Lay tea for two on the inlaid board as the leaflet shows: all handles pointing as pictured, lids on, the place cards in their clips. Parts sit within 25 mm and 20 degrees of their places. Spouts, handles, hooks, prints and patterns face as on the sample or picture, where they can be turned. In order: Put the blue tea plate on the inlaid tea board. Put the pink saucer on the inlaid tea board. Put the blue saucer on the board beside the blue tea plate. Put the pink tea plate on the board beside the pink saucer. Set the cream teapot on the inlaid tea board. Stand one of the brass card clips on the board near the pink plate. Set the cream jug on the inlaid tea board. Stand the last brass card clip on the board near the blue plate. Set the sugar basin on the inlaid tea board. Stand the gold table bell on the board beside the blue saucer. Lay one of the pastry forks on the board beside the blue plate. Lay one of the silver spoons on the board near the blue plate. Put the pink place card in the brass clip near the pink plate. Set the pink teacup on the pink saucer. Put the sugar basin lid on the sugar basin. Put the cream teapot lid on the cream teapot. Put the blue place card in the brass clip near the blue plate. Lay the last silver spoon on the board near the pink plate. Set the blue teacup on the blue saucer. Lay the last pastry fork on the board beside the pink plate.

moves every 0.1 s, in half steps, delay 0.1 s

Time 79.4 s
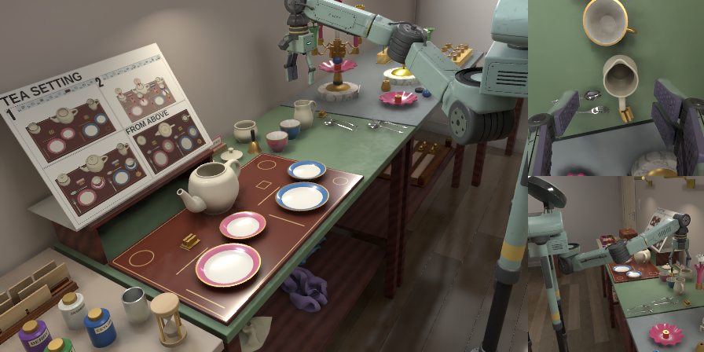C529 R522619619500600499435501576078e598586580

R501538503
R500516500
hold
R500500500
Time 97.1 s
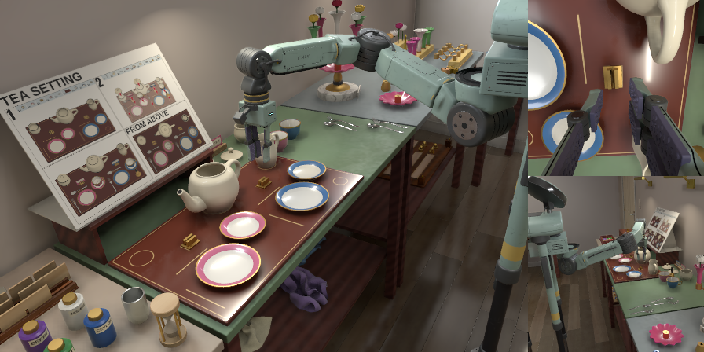C529 R486632522496600495422500562029e569583565

R497430580486516514540
R496454599486516514540
R495482607486516514540
R494502616486516514540
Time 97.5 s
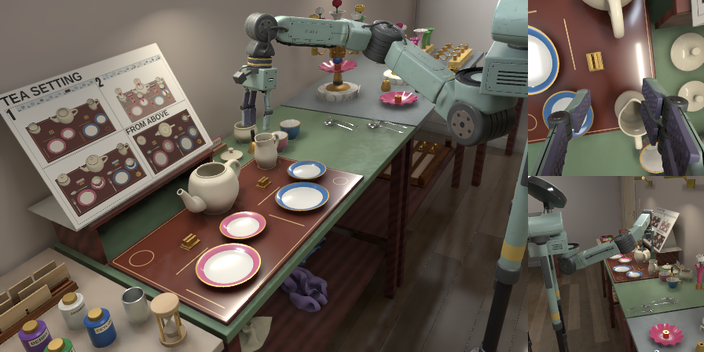C529 R486617537485598486429500571059e578581570

R497518613488516515536
R496530610488518515500
R495536612490518515500
R495538607490516515500
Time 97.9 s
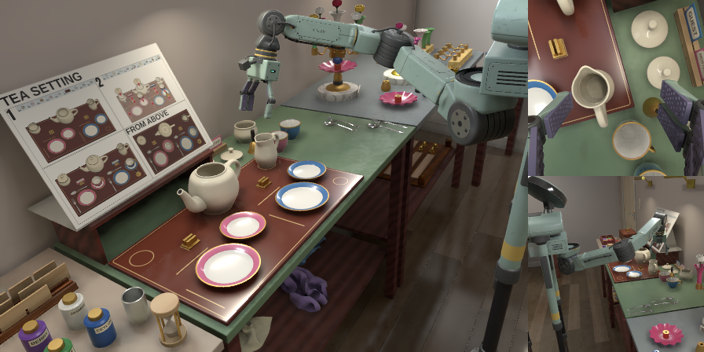C529 R485620561473594479439500579095e588589577

R494540605490516515500
R493544607492518516500
R492544604492516516500
R490546603492516516500
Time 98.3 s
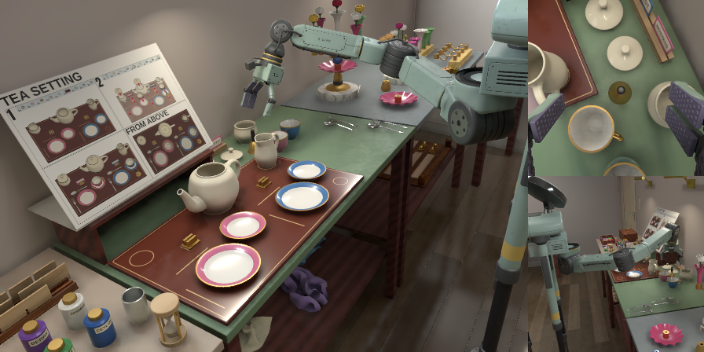C529 R483628584460588475448501586104e593598582

R487548589494514515500
R484548573498510512500
R483538543500506506500
R486528518
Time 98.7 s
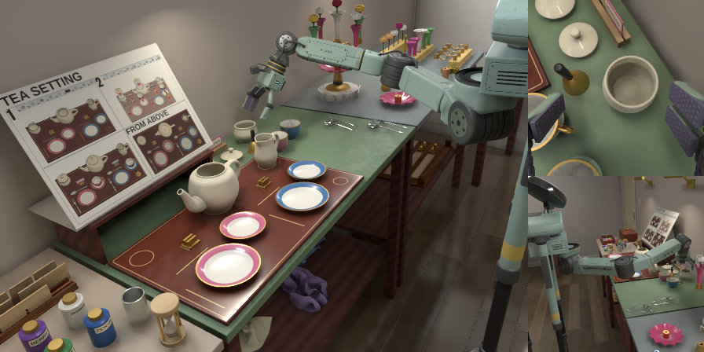C529 R481638603449582475457500590104e593607583

R492514503
hold
hold
hold
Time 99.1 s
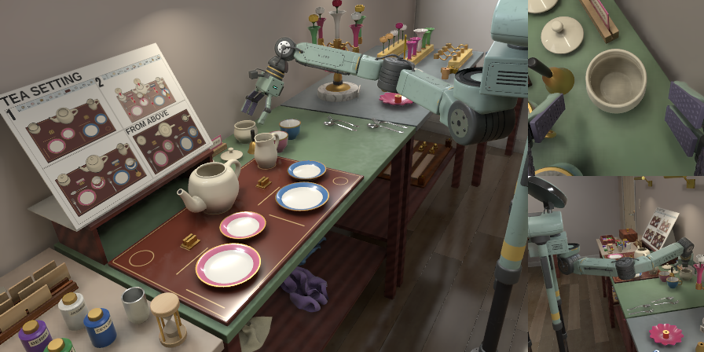C529 R479642606448582476458500591104e591609582

R494504498
R491512496
R486524492
R480532490
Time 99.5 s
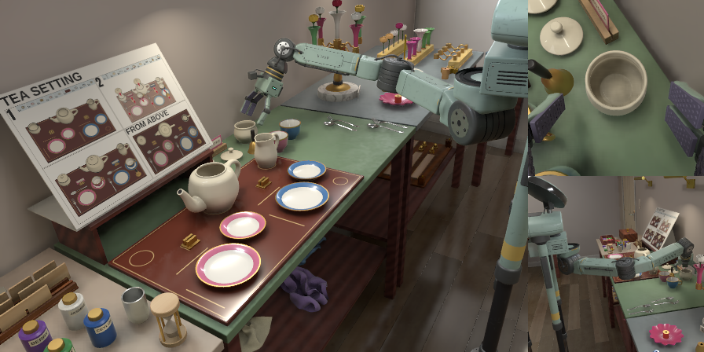C529 R478643605448582476458500591104e590610582

R476538489
R476538489
R479532492
R485524494
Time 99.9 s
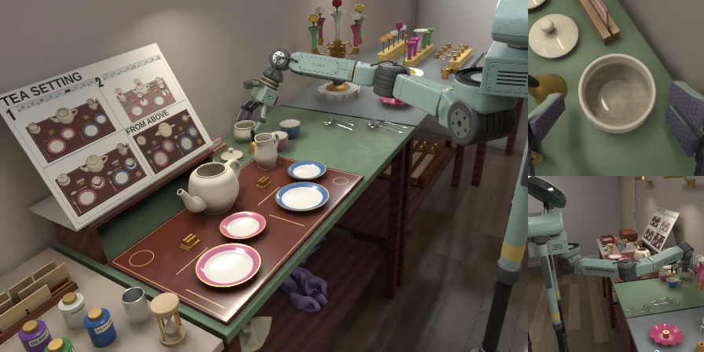C529 R474650603448582476458500591104e587613581

R490518494
R491512495
hold
hold
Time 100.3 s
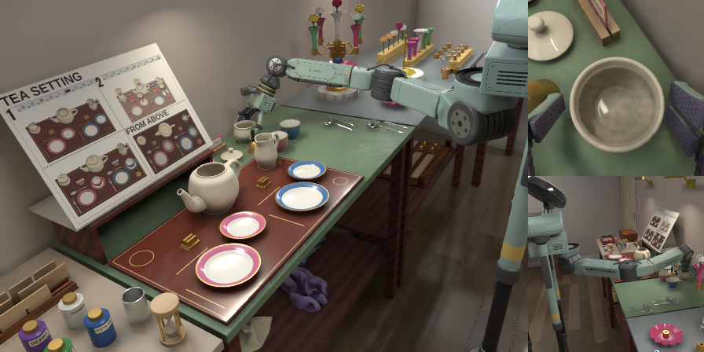C529 R471654602448582476458500591104e585615580

R501500503500500500469
hold
R500500500
hold
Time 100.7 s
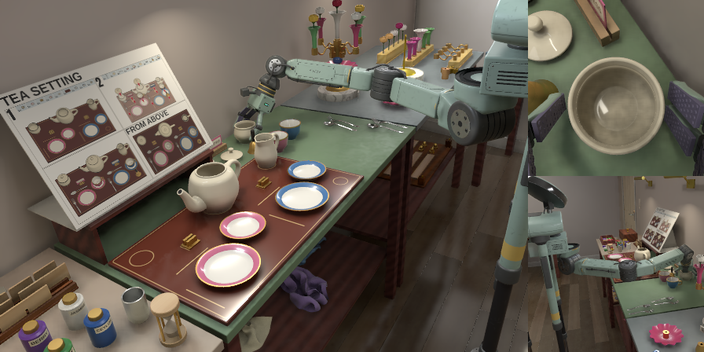C529 R471655602448582476458500591100e585615580

hold
hold
hold
hold
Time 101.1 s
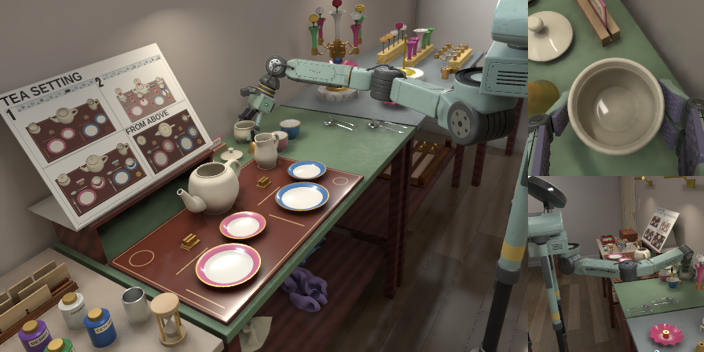C529 R471655602448582476458500591081e585615580

hold
R500500500500500500490
hold
hold
hold
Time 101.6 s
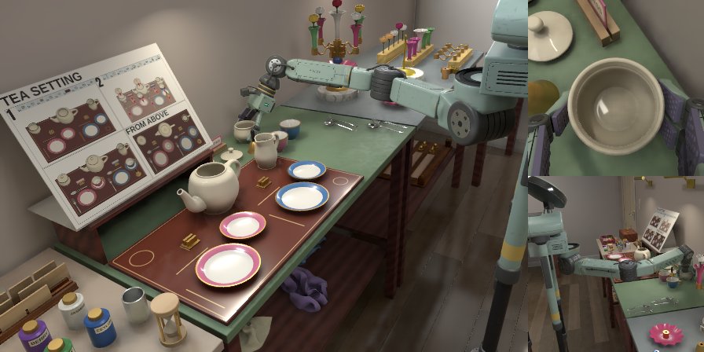C529 R471655602448582476458500591080e585615580

hold
R500488500
R500474500
R501450498
R503430493
R505412481500502500500
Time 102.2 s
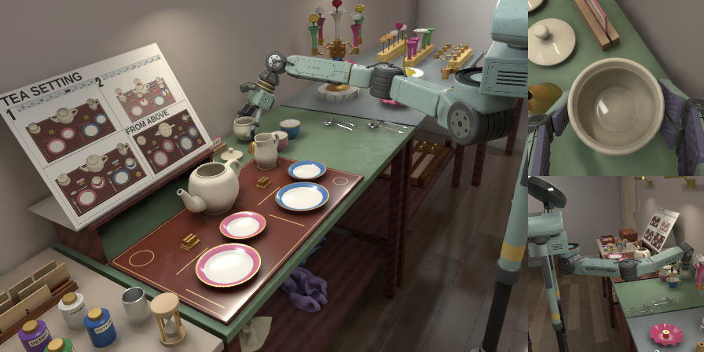C529 R471649602448582476458500591080e584612580

R509402467
R517406446500502500500
R520416431500504500500
R524434417498504499500
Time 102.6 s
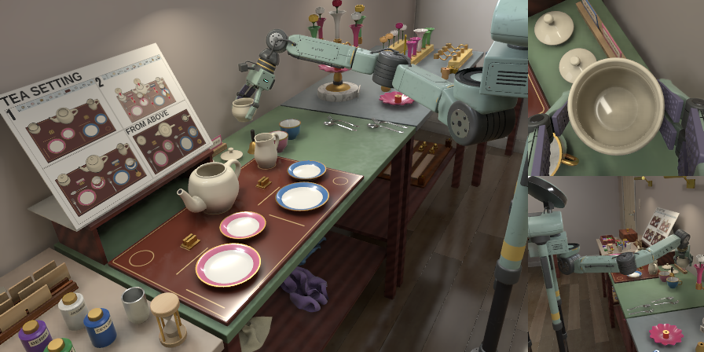C529 R473630595448582477459499591080e588603580

R527448408497504501500
R529462398
R532474396498502499500
R530484396498504499500
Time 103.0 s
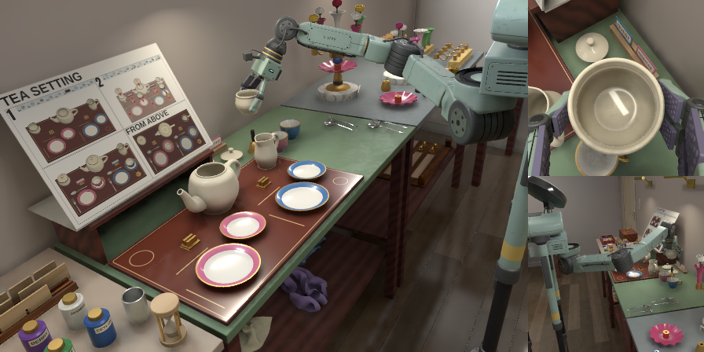C529 R479619576446582479463499593080e597596582

R529488393
R521490390500502500500
R512492391498504499500
R503492387498504499500
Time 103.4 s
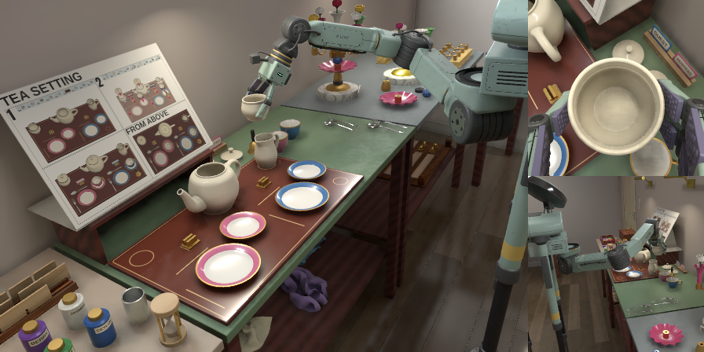C529 R484616554446582481465499594080e603591582

R494490388
R483490390500502500500
R473490393500504500500e440470472
R463490396500504500500e428474465
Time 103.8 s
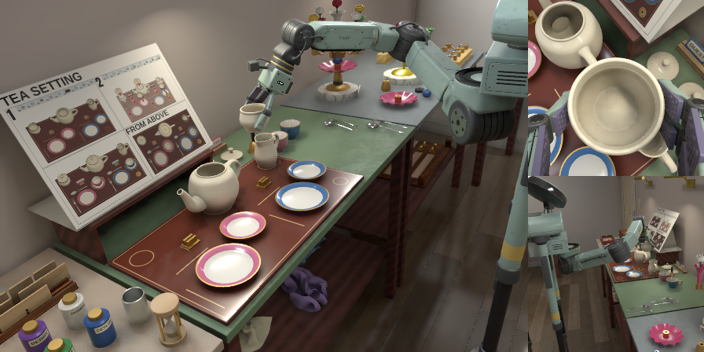C529 R483615530446582482468500595080e596583579

R457490402500504500500e415496465
R448490402500504500500e410498456
R440490406499504502500e411494448
R435490413499504502500e408506443
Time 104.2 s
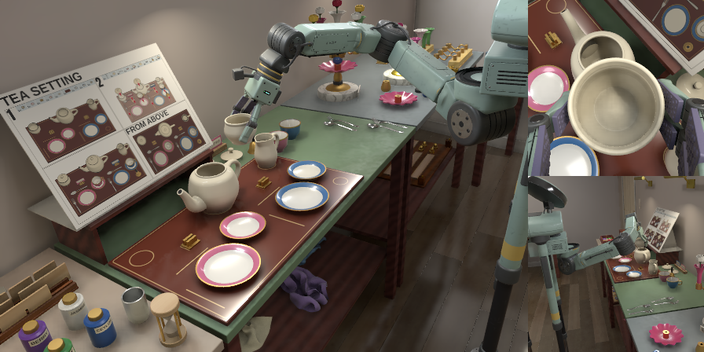C529 R474613508446582483471500596080e578581570

R433488414499504502500e409510437
R427492418500504500500
R423490421499504502500
R421492422499506502500
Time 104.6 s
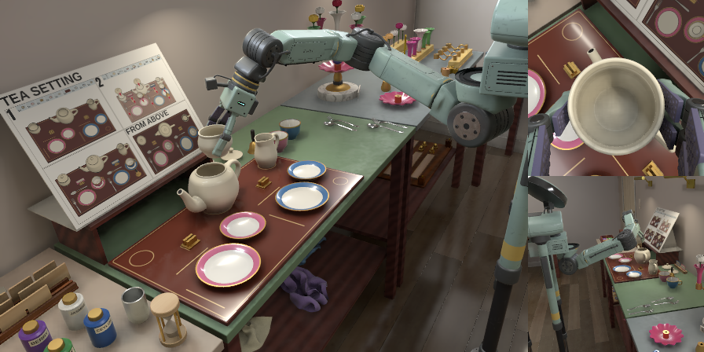C529 R459611490446583485474500596080e559581557

R420496424
R418502423501504503500
R419508426501504503500
R422518429501504503500
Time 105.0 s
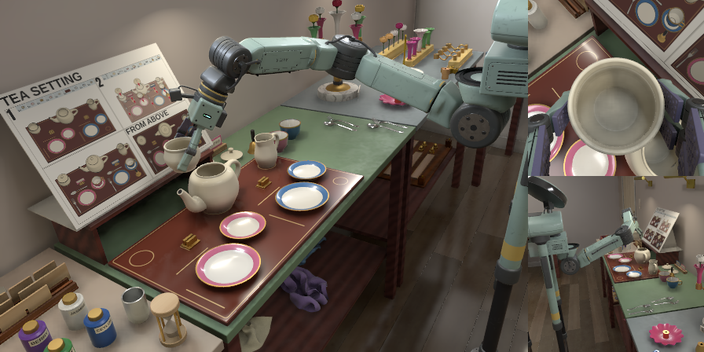C529 R442611473445583487477500597080e544581536

R424530430499504502500
R425546432499506502500
R435560440
R444578450501504503500
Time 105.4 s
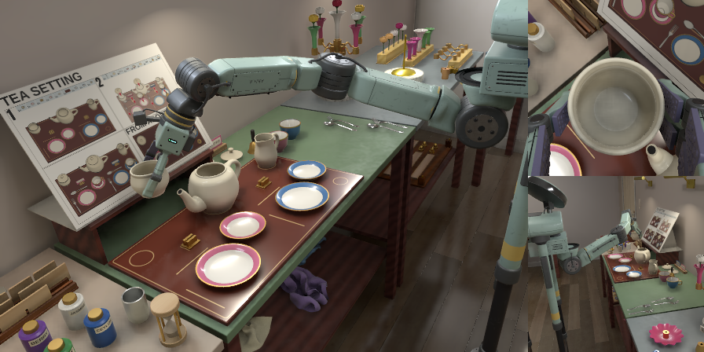C529 R426617458445583488480501598080e534586513

R457588466501504503500
R472590478
R485584490
R492558499
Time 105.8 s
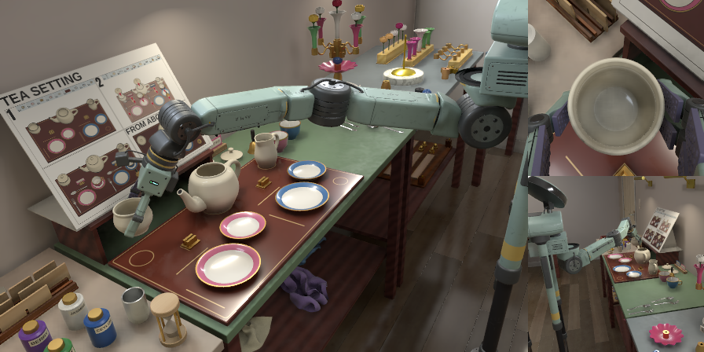C529 R417635449444582490482500598080e530596498

R497534501
R501516503
hold
hold
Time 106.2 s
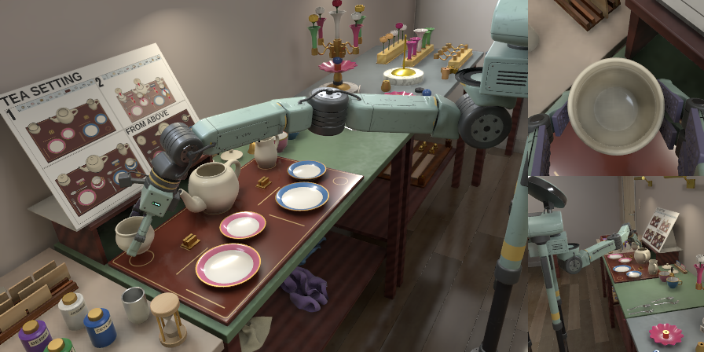C529 R416644448444582490482500598080e529600499

hold
R500506500
R500516500
R500526500
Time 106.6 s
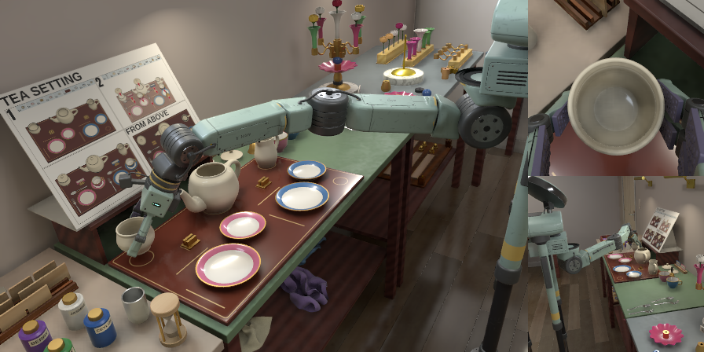C529 R416645448444582490482500598080e529601499

R500528500
R502526501
R502518501
R500508500
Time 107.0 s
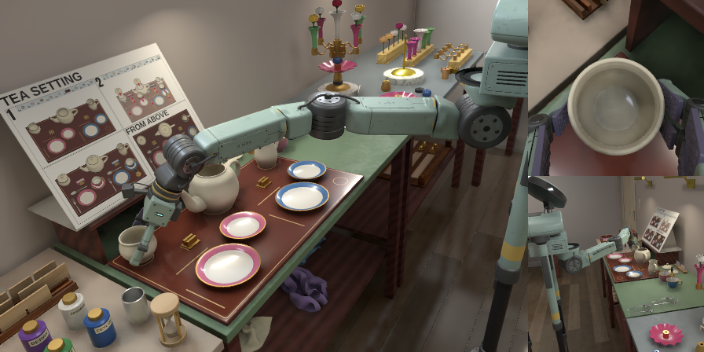C529 R416651448444582490482500598080e529603500

R500502500500502500515
hold
R500500500500500500500
hold
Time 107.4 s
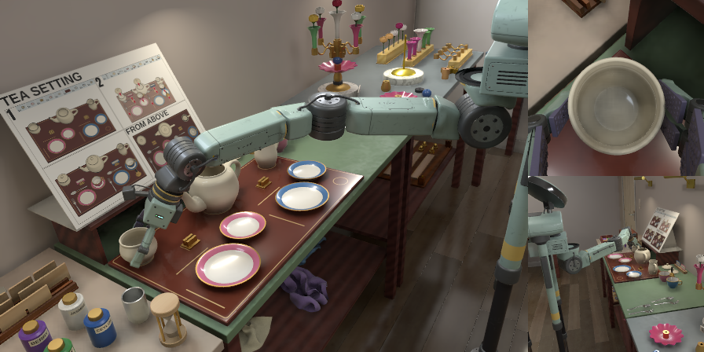C529 R416652448444582490483500599088e529604500

hold
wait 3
R506492500
R514480503
R526462506
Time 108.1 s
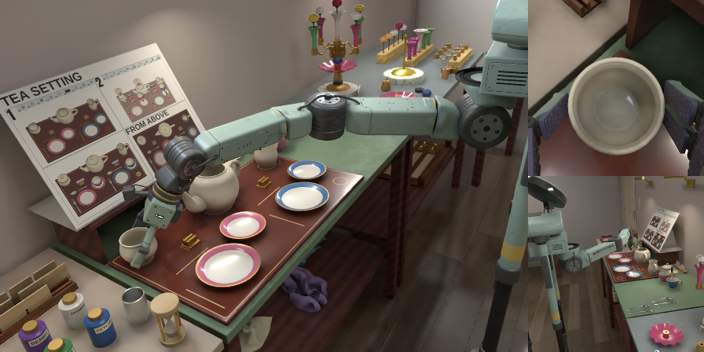C529 R417651448444582490483500598096e529603501

R532448506
R530436505
R522428504501502498500
R514416501500504494500
